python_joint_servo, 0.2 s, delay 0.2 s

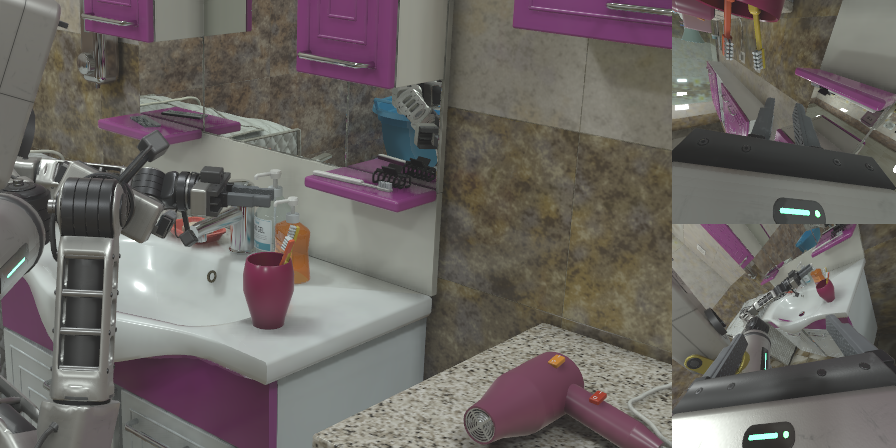R joints 63 33 -2 122 -58 85 25, 287 -102 376, -7 97 -22, 90 -4 -43, 110. L joints 92 124 -96 125 -141 -3 -136, 397 478 211, 100 -7 -2, 7 100 5, 27. Torso joints 394. Camera 595 -1391 762, -4 95 -30, 100 5 3
right.servo_j([1.103, 0.582, -0.035, 2.123, -1.008, 1.477, 0.432])
right.gripper.move(0.110)
left.servo_j([1.605, 2.158, -1.684, 2.184, -2.456, -0.054, -2.367])
left.gripper.move(0.027)
torso.move(0.394)

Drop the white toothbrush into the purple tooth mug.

left.servo_j([1.527, 2.035, -1.419, 2.141, -2.338, 0.376, -2.235])
